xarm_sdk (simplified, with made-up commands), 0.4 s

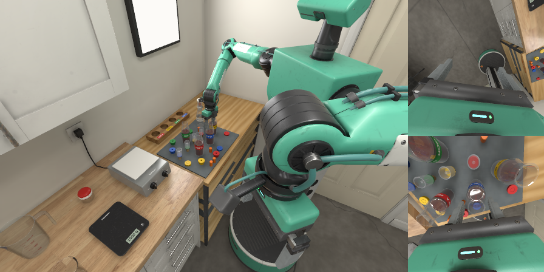R 340 -409 164, 0 0 -100, -84 -54 0, 56. L 541 450 589, 0 0 -100, 0 -100 0, 110. Base. Camera 689 583 932, -23 -74 -64, -95 30 -1
right.set_servo_cartesian([340.3, -408.9, 163.7, 179.8, -0.1, -57.3])
right.set_gripper_position(430)
left.set_servo_cartesian([541.5, 449.7, 588.8, 180.0, 0.1, 0.0])
left.set_gripper_position(850)
base.move(0.0, 0.0, 0.0)

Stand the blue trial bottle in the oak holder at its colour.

right.set_servo_cartesian([340.2, -408.7, 163.9, 179.8, -0.1, -57.4])
right.set_gripper_position(121)
left.set_servo_cartesian([541.5, 449.9, 588.7, 179.9, 0.0, 0.0])
